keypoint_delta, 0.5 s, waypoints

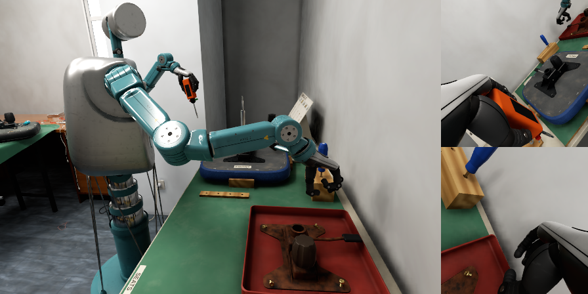R 265 360 618, 7 98 -17, 98 -4 22, 13, tips 17 27 106, 18 67 108, 6 44 74. L -174 145 1417, 19 98 -8, -91 21 37, 36, tips 16 -22 124, 21 -73 126, 4 -74 125. Base. Camera 492, -2 32 95, 100 5 0

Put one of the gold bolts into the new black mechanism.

R481562522536492472517495492t500501500i499499501m500500500 L500499500513497495486503505t503470490i499522494m500508498 B500500500
